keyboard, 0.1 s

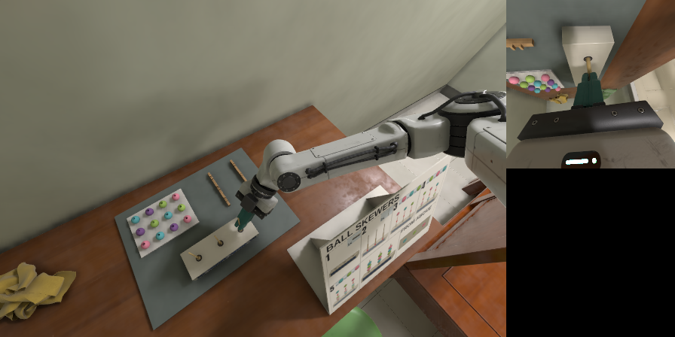R -33 569 150, -44 77 -47, 74 0 -68, 2. Base. Head -30 60. Camera 667, 0 87 50, 100 0 0

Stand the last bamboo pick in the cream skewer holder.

> f4 x2
